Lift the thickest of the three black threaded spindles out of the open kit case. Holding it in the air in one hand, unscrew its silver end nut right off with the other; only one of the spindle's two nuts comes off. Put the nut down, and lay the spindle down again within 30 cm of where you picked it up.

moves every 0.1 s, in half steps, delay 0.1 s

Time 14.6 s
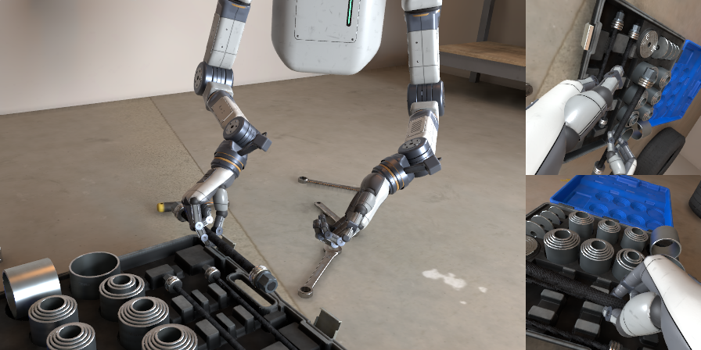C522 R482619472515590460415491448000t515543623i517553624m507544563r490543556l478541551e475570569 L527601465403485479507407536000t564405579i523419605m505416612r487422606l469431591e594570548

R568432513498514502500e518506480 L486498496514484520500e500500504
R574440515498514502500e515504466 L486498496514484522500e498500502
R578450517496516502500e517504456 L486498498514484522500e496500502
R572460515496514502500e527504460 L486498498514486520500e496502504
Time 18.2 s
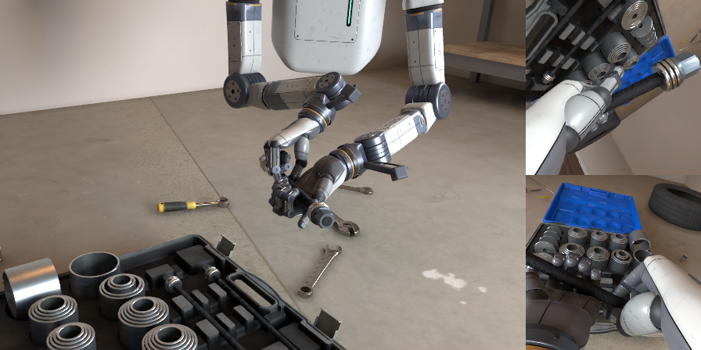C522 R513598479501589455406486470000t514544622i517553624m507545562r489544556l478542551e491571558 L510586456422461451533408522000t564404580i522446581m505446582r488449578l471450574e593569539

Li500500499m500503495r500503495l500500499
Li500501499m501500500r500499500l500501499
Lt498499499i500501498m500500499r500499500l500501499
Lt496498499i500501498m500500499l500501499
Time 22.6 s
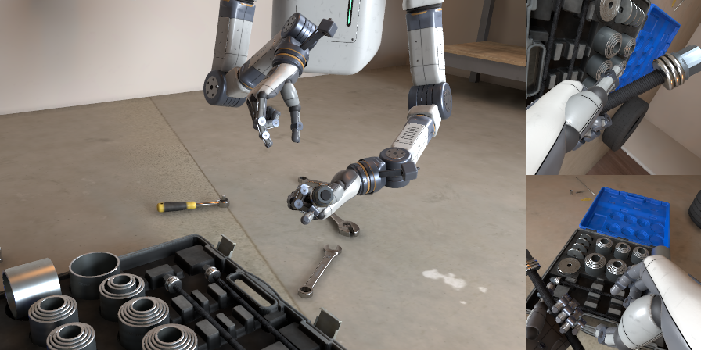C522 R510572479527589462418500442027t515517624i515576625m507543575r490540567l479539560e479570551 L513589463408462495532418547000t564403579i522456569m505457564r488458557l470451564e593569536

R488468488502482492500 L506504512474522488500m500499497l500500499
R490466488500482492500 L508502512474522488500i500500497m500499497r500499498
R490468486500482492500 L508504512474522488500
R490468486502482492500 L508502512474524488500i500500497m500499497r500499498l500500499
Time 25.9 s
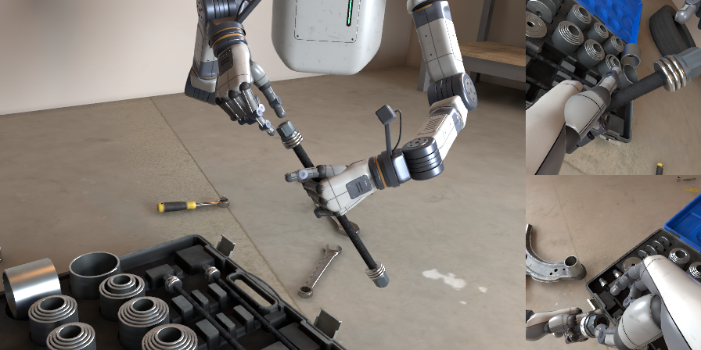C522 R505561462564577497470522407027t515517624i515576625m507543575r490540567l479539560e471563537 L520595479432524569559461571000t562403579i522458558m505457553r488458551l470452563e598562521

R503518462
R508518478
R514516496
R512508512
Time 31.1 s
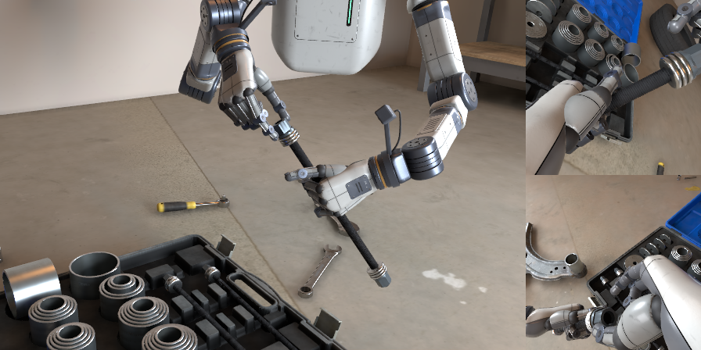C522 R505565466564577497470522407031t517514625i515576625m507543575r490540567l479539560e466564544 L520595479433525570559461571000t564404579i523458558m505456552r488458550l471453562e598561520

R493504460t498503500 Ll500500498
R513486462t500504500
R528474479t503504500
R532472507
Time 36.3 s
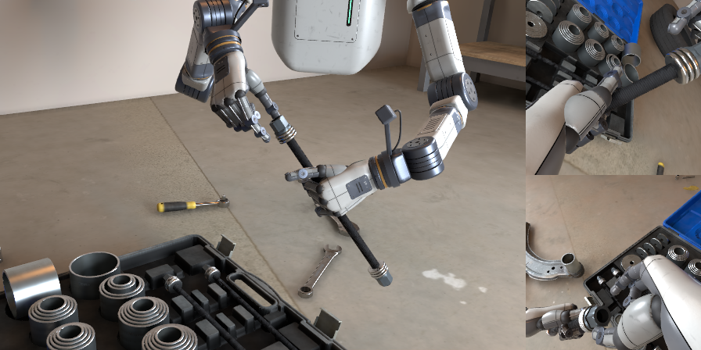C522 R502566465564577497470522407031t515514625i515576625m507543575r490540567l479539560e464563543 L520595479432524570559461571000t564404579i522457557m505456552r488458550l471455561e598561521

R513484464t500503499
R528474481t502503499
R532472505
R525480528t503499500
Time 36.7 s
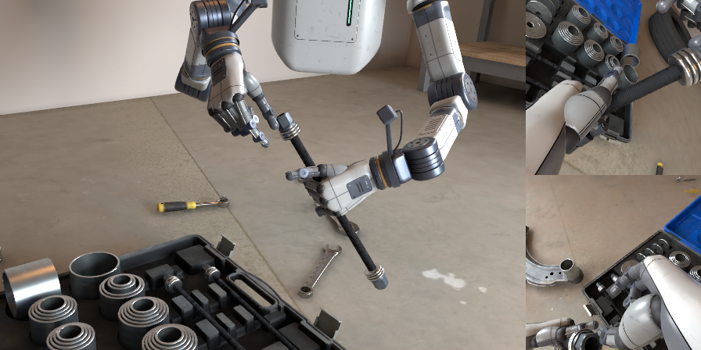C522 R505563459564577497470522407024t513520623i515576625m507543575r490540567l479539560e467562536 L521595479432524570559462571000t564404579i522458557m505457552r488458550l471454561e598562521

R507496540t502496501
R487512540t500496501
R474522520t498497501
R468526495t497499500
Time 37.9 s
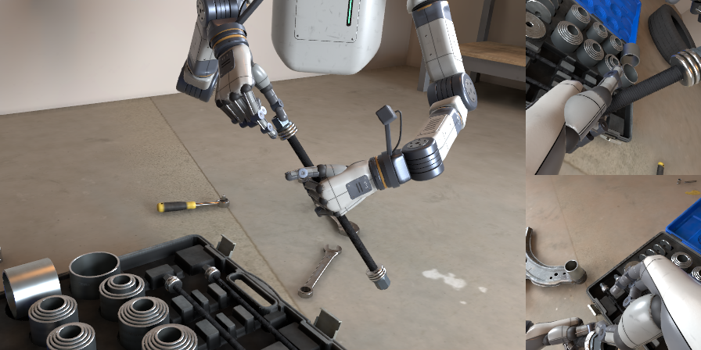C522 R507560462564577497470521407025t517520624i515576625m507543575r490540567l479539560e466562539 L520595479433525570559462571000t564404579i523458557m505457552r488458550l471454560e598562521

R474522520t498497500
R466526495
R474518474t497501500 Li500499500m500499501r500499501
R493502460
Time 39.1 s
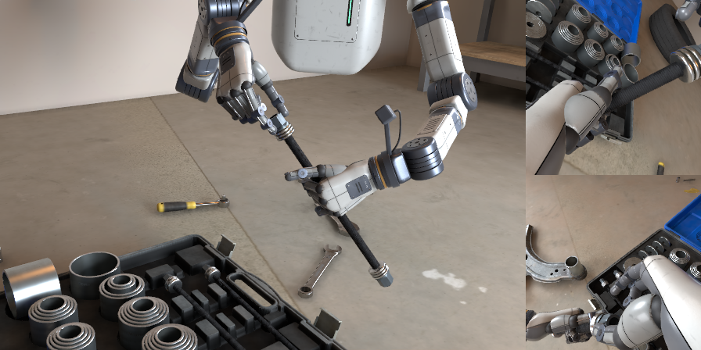C522 R505562466564577497470522407029t517516625i515576625m507543575r490540567l479539560e464563543 L520595479433525570559461571000t564404579i523457557m505457552r488458550l471455560e598561521

R476516474 Li500499500m500499501r500499501l500499500
R493502460
R515486464t501503499
R528474479t502503499 Lr500499501
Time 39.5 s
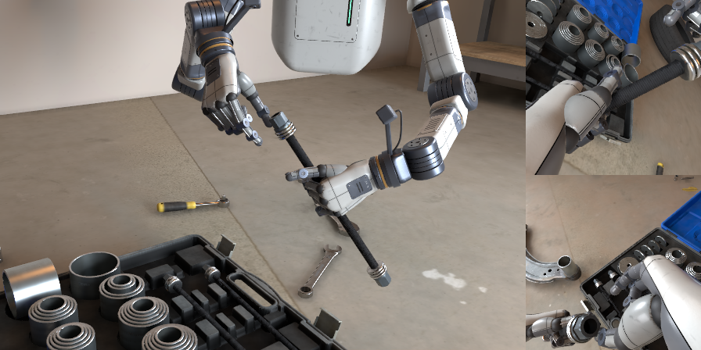C522 R501564460564577497470522407030t513515625i515576625m507543575r490540567l479539560e465562538 L520595479432524570559461571000t564404579i523458558m505457553r488458551l471455561e598561521

R530472505 Li500499500
R525480528t503499500 Li500498499m500498500r500499496l500500497
R509496542t502497501
R489512540t500496501
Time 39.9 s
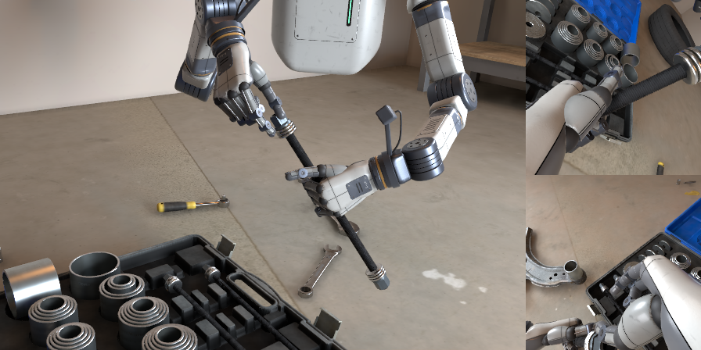C522 R506560463564577497470521407025t517520624i515576625m507543575r490540567l479539560e466562538 L520595479433525570559462571000t564404579i523458558m505457553r488458551l471455560e598562521

R472522519
R466526495t498498500 Ll500500499
R477516472t498501500
R493502460t498502500
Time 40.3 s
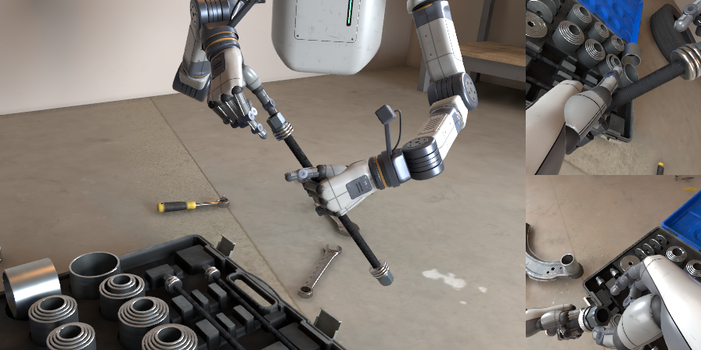C522 R501564465564577497470522407031t515514625i515576625m507543575r490540567l479539560e463563542 L520595479433524570559461571000t564404579i523458557m505457552r488458550l471456560e598561521

R515486464t500504500 Li500499500m500499501r500499501l500499500
R528474479
R530472505t504502500
R525478528t504499500 Li500498499m500497500r500499497l500500497
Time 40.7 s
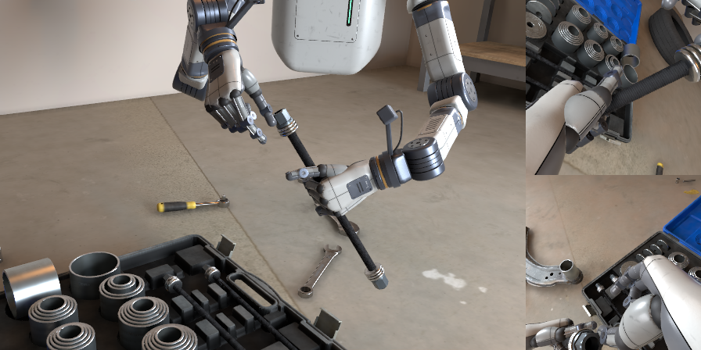C522 R504561459564577497470521407025t513520624i515576625m507543575r490540567l479539560e466561536 L520595479432524570559462571000t564404579i522458557m505457552r488458551l471455561e598562521

R509496542t502497500
R491510540t501497500 Ll500500498
R485512530t499497500
R492506518 Li500499500m500499501r500500501l500499500
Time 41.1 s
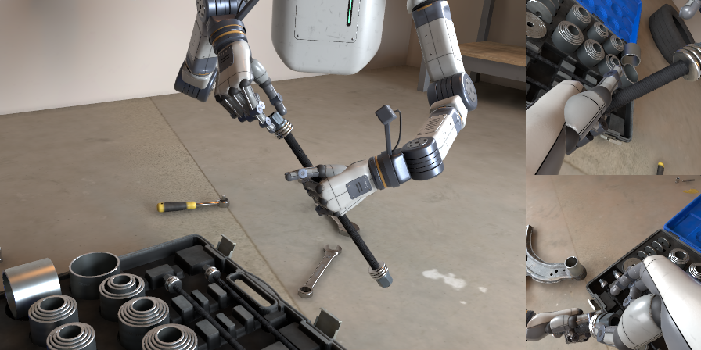C522 R505561467564577497470522407027t517518624i515576625m507543575r490540567l479539560e464563542 L520595479433525570559461571000t564404579i522458557m505457552r488458550l471456559e598561521

R502498514t498500500
R510490512
R508492508 Li500499500r500499501
R504496502
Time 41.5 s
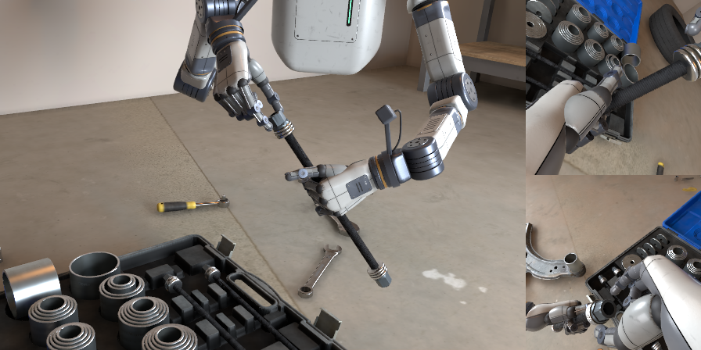C522 R505560470564577497470522407028t515517624i515576625m507543575r490540567l479539560e464563543 L520595479433525570559461571000t564404579i522458558m505457552r488458551l471456560e598561521

Li500498499m500498500r500499498l500500498
Lr500499496
R500500500502502500500t500505500i500495500
R502502500510512498500
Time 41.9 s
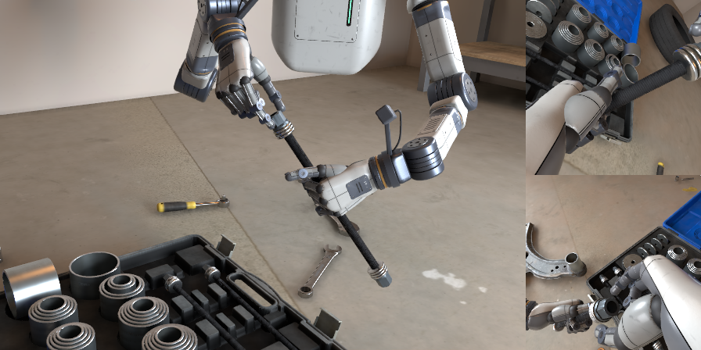C522 R505560470564577497470522407027t515517624i515576625m507543575r490540567l479539560e465563543 L520595479433525570559461571000t564404579i522458557m505457552r488458550l471456559e598561521

R502504500520524498500t500505500i500495500
R502504502534540499500t500504500i500495500
R502502502544552499500t500504500i500495500e509478442
R500500500530536501500t500504500i500495500
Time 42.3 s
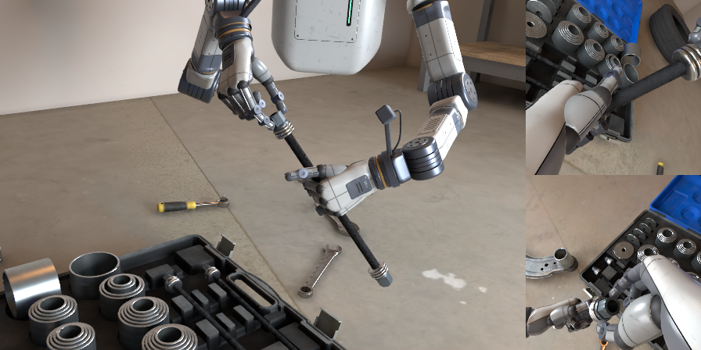C522 R506561470565576497450540423018t515523624i515570626m507543575r490540567l479539560e468561535 L520595479433525570559461571000t564404579i522458557m505457552r488458549l471456559e598562521

Rt500504500i500500499
Rt500504500i500501500
Rt500505500
Rt500505500
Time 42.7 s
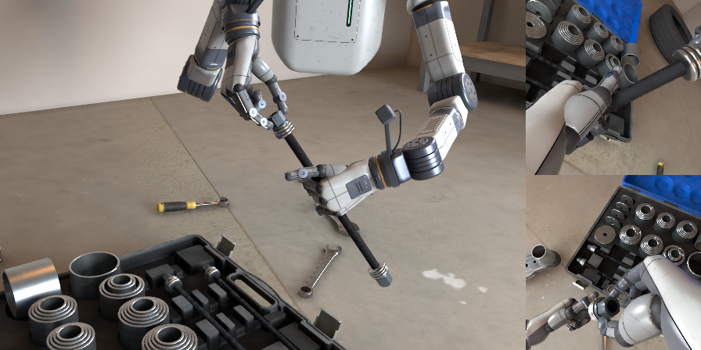C522 R506561470564577497442546432013t515528624i515569625m507543575r490540567l479539560e468560533 L520595479433525570559461571000t564404579i522458557m505457552r488458549l471456559e598562521

R500498500500500500500t500504500
Rt500505500
R500500500496494500500t500504499i500494499m500500499r500500499e484496504
R500500500472466501500t501511496i502486496m500500497r500500497l500501498e455498535
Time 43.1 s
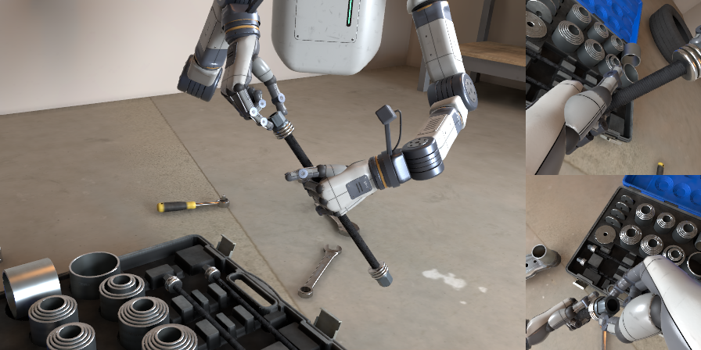C522 R506560470564577497443546432009t515533625i515569626m507543575r490540567l479539560e466560533 L520595479433525570559461571000t564404579i522458557m505457552r488458549l471456559e598562521

R498498500446436501500t502517494i503479494l501500497e451508571 Li500499500m500499501r500499501l499500500
R498498500434422501500t502519493m500500497r500500497l501500497
R496496500430418501500m500500497r500500497l501501497e461504575 Li500499499r500499499l500499498
R496496500434422501500m500500497r500500497l501500497 Li500498499m500498500r500499497
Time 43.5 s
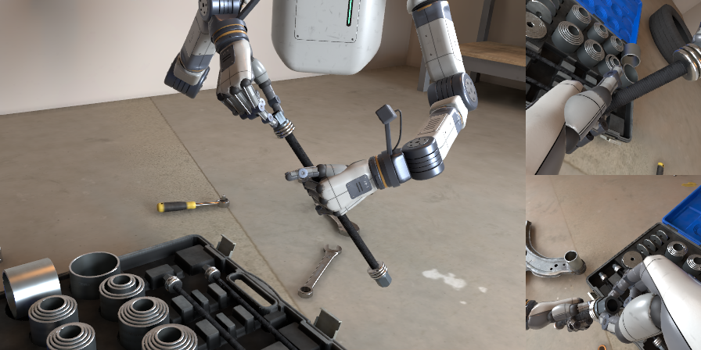C522 R506561470564577498483512402007t515533624i515567625m507543571r490540563l479539557e456561548 L520595479433525570559461571000t564404579i522458558m505457552r488458551l471456560e598562521

R496496498436428501500i503481494m500500497r500500497l500500498
R498498498440432501500m500500497r500500497l500500498
R498498498440432501500e500496488
R500498500438430501500m500500497r500501498l500501498
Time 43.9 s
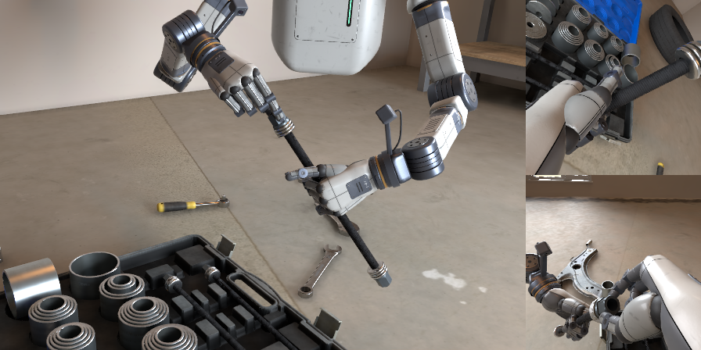C522 R505560470564577499537468413007t515534624i516567625m507544567r491540559l479540554e453559550 L520595479432524570559461571000t564404579i522458557m505457552r488458549l471456559e598562521

R500498500436426501500
R500496500438428501500m500500497r499501498
R502494500460454499500
R502496500484482500500m500501498r499501499l500501499
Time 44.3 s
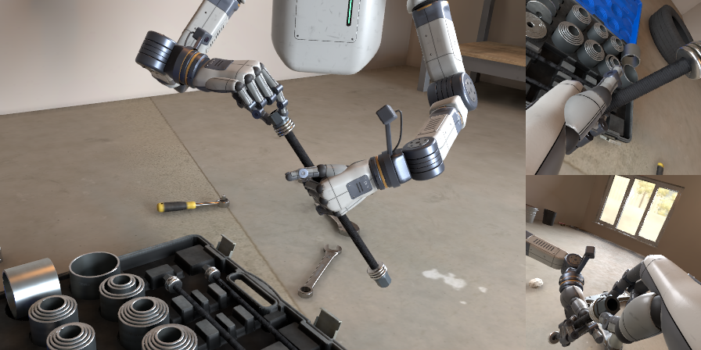C522 R505560470564577497571440463007t515533624i516566625m507544564r490541557l479540552e455557539 L520595479432524570559462571000t564404579i522458557m505457552r488458549l471456559e598561521

hold
hold
Rm500501500r500502499
R498496500
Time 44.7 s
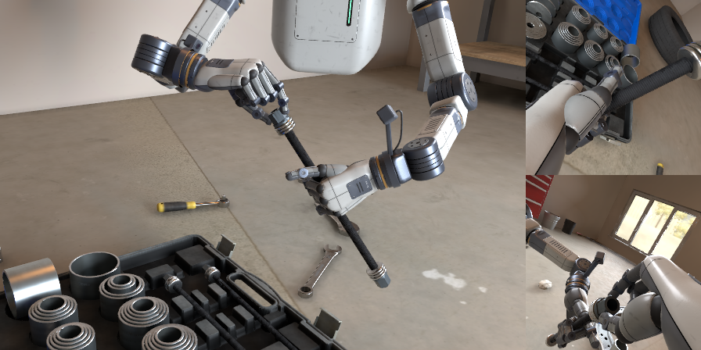C522 R505560470564577497572439468007t515533624i516566625m507545563r490542556l478541551e455557539 L520595479432524569559462571000t564404579i522458557m505457552r488458549l471456559e598562521

R496494500
R494492500
R494492500
R496494500
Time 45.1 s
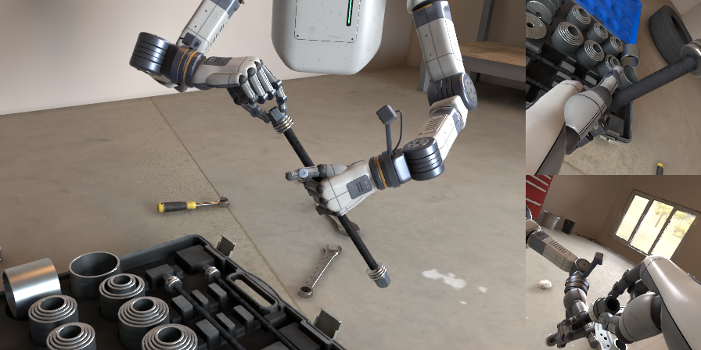C522 R504559470564577497572439468008t515533624i516566625m507545563r490543556l478541551e455556539 L520595479432524569559462571000t564404579i522458557m505457552r488458549l471456559e598562521

R498494500
R500496500
hold
R498496500
R488486502
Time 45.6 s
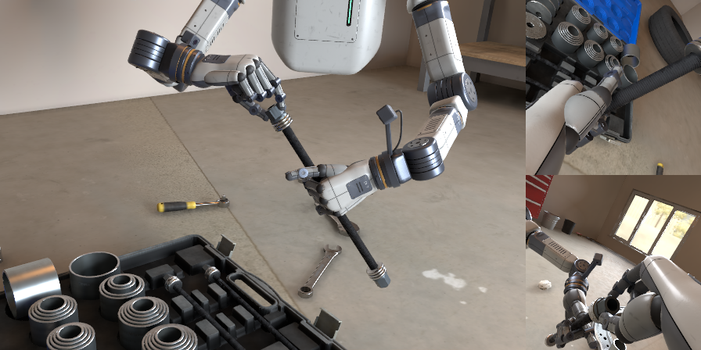C522 R504558470564577497572439468008t515533624i516566625m507545563r490543556l478541551e454556539 L520595479432524569559462571000t564404579i522458557m505457552r488458549l471456559e598562521

R476480504500502500500t503519494i502481494
R464500515502506508500
R455530529506512514500
R455558537508516518500
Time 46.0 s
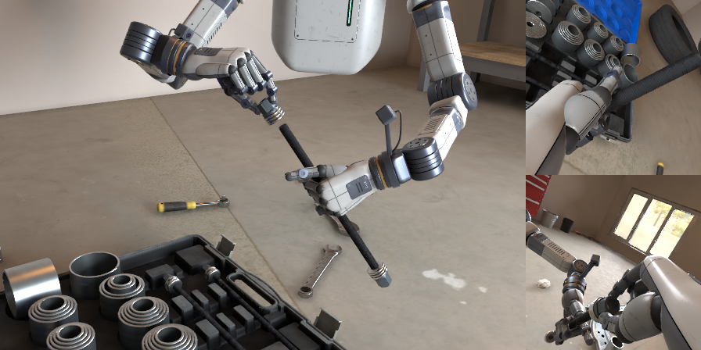C522 R498557472561579496573442465008t516533624i515566625m507545563r490543556l478541551e450555544 L520595479432524570559461571000t564404579i522458557m505457552r488458549l471456559e598561521

R457574539508518520500
R459578541508518520500
R461578541508516522500
R461578541508516522500
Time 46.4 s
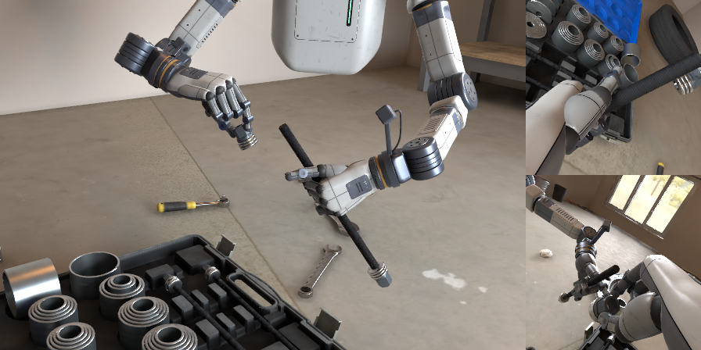C522 R488574481547588494575456451008t516533624i515566625m507545563r490543556l478541551e447556559 L520595479433525570559461571000t564404579i522458557m505457552r488458549l471456559e598561521

R461578541508518522500
R463580539508518522500
R465582535508518524500
R467586531508518524500e515506542
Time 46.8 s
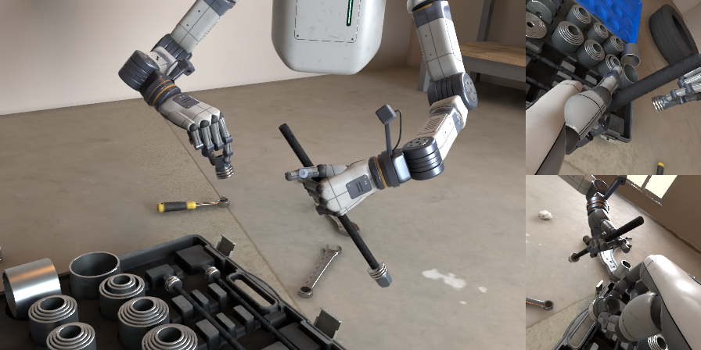C522 R479592489531595494574472439008t516533624i515566625m507545563r490543556l478541551e447556572 L520595479433525570559461571000t564404579i522458557m505457552r488458549l471456559e598561521

R469588527508520524500
R474590526510520526500
R476590524510520526500
R478588520508518522500
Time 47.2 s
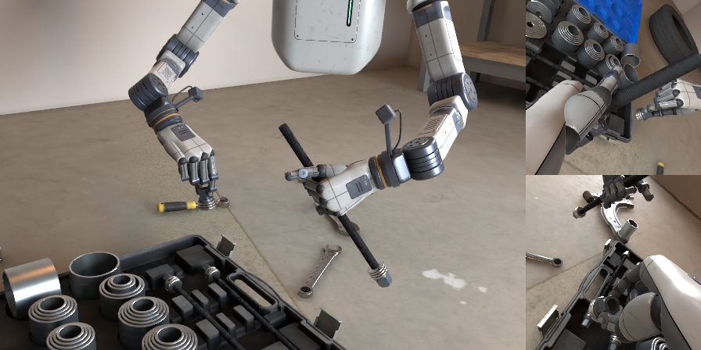C522 R471612495512599497568490427008t516533624i515567625m507545563r490543556l478541551e451558579 L520595479433525570559461571000t564404579i522458557m505457552r488458549l471456559e598562521

R482584516504514516500
R490574512502508510500
R496560506502504506500
R498542502
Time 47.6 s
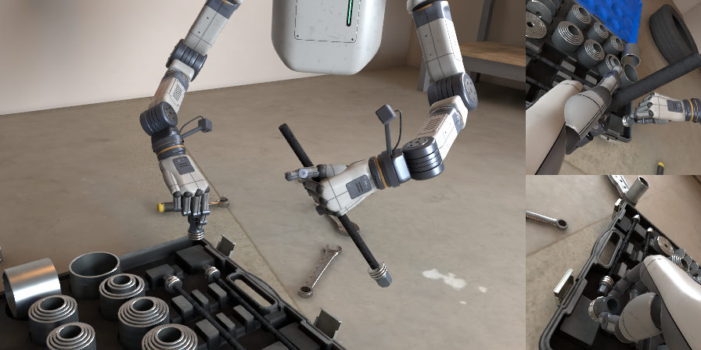C522 R468630499501600500561499421008t516533624i515567625m507545563r490543556l478541551e456561578 L520595479433525570559461571000t564404579i522458557m505457552r488458549l471456559e598562521

R500528500
hold
R500502500
hold
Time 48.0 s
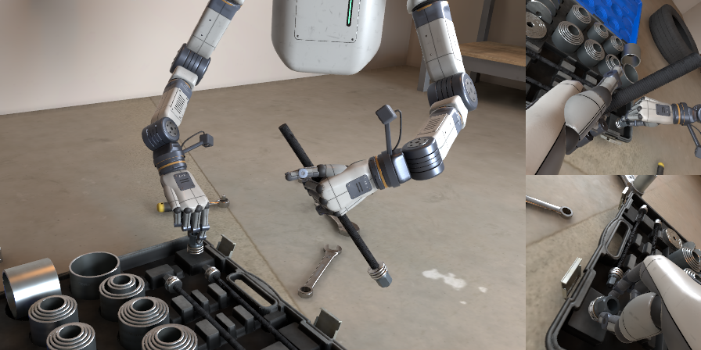C522 R467636499500600500561500421008t516533624i515567625m507545563r490543556l478541551e457562577 L520595479433525570559461571000t564404579i522458557m505457552r488458549l471456559e598562521

hold
hold
R500504500
R500508500
R500510498
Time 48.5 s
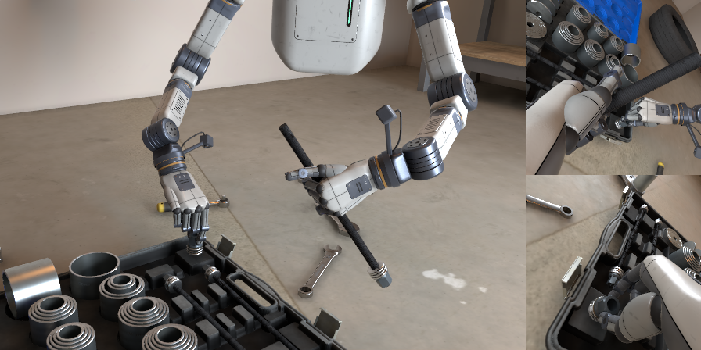C522 R467637499500600500561500421008t516533624i515567625m507545563r490543556l478541551e457562577 L520595479433525570559461571000t564404579i522458557m505457552r488458549l471456559e598562521

R500510498
R500510500t501518493
R500510500
R500498500 L500500500500500500500
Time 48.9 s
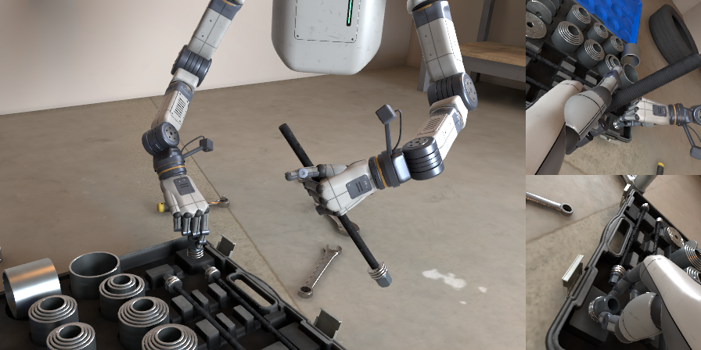C522 R467638498500600500561500421008t516533624i515566625m507545563r490543556l478541551e458562576 L520595479433525570559461571000t564404579i522458557m505457552r488458549l471456559e598561521

R500496502
hold
Ll500500499
hold
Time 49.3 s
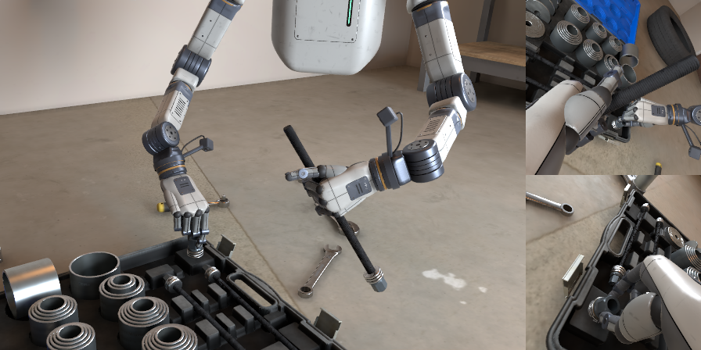C522 R467638499500600500561500421007t516534624i515565625m507545563r490543556l478541551e457562576 L520595479432523570560462570000t564404579i522458557m505456552r488458549l471457558e598562521

hold
R500500500t501513496i502487496 L500498496502498498500m500498500
Rt500503499i500497499 L498498494504494498500
Rt500499500i500501500e480488498
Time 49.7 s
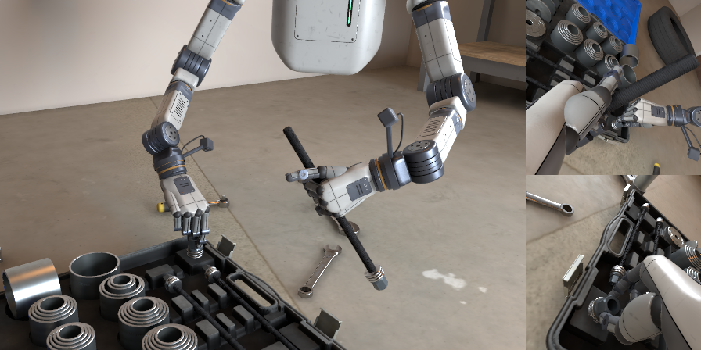C522 R467638499500600500561500421009t516533624i515567625m507545563r490543556l478541551e457562576 L520595478431521569558460571000t564404579i522458557m505457552r488458549l471457558e598562521

Rt500497500i500503500e460476493 L500500498
Rt500492500i500505500m500500501r500499501l500500501e454472489
Rt500489500i500508500m500499505r500498503l500500503e456472485 L500498498
Ri500504500m500498507r500498507l500499503e458472483
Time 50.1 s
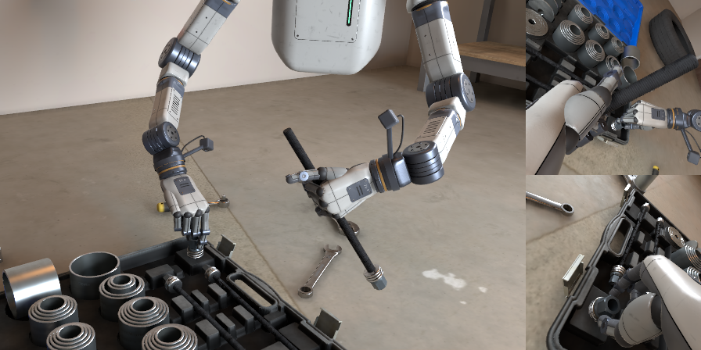C522 R467638499500600500561500421019t515525624i515573625m507545564r490542557l478541552e448557574 L520595478430521569558460571000t564404579i522458557m505457552r488458549l471457558e597562521

Rt500496500i500501500m500498508r500500505l501498505e462472481
R502500500m499500506r500500503e466472477
Ri500499500r500500502l500500503e468472475
Rm500500502r500500502l500500502e470474475
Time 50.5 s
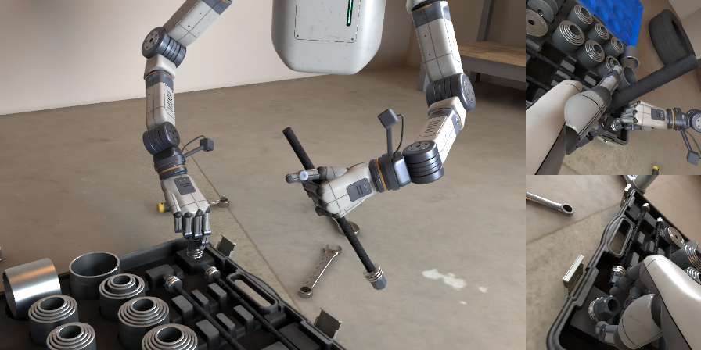C522 R467638499500600500561500421023t515521624i515574625m506544573r490541563l479540557e441551569 L520595478430521569558460571000t564404579i522458557m505457552r488458549l471457558e597562521

Rr500500502l500500502e474474476
Rm500500501e478476474
Rr500499501e482476474
Rr500499501e484478474
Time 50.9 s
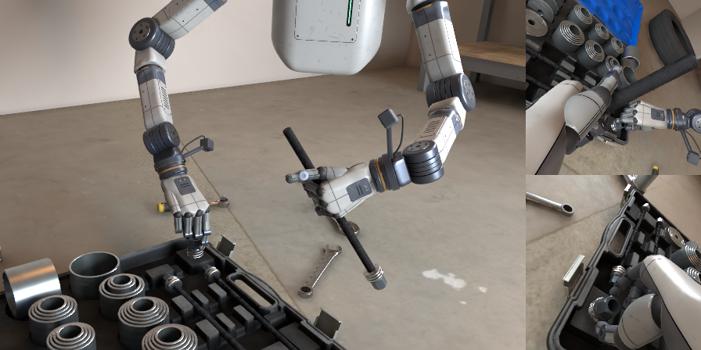C522 R467638499500600500561500421023t515521624i515574625m506543574r490541565l478539559e436545563 L520595478430521569558460571000t564404579i522458557m505457552r488458549l471457558e597562521

Re484480476
Re486482476
Rr500500501e490482476
Re492482476
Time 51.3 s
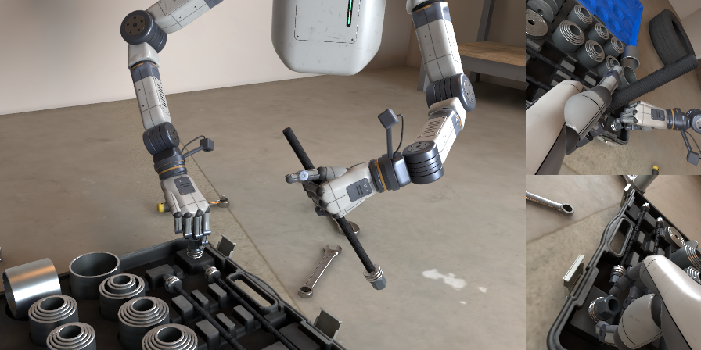C522 R467638499500600500561500420023t515521624i515574625m506543574r490540566l479539559e433541558 L520595478430521569558460571000t564404579i522458557m505457552r488458549l471457558e598562521

R500486502 L498498496504496500500
R500468502 L496500490510490502500
R504456498500502498500 L496500486512488502500
R508450492500508498500 L496500486514486502500
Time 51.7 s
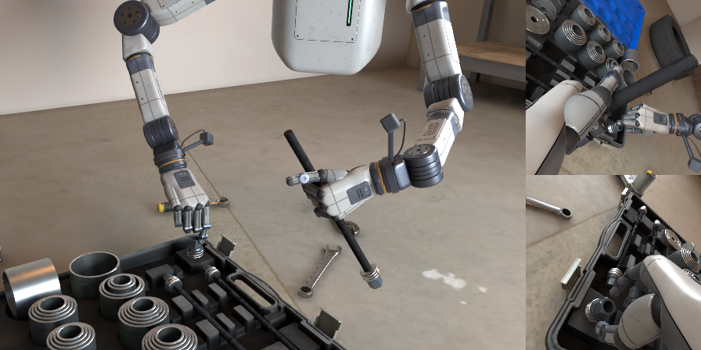C522 R467632499501600500560499420023t515521624i515574625m506543574r490540566l479539559e430535556 L519595476426514566555457571000t564404579i522458557m505457552r488458549l471457558e596562521

R510448490500514496500 L494500484516486502500
R512452486498522494500 L492500482518482502500
R518454480496530492500 L490498478522478504500
R520458478496536492500 L490500480524478506500
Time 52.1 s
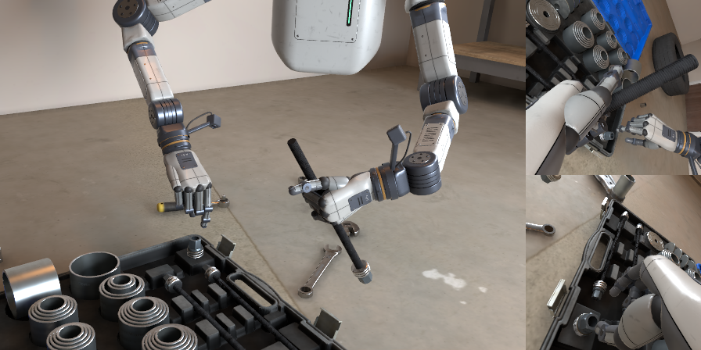C522 R471621496505600498547496412023t515521624i515574625m506543574r490540566l479539559e429535564 L517594472417500556548449571000t564404579i522458557m505457552r488458549l471457558e594564522

R518460476496536492500 L490500478524478506500
R518460476494536492500 L490500478526478506500
R520460476494536490500 L490500478526478506500
R520462476496536490500 L490500480526478506500
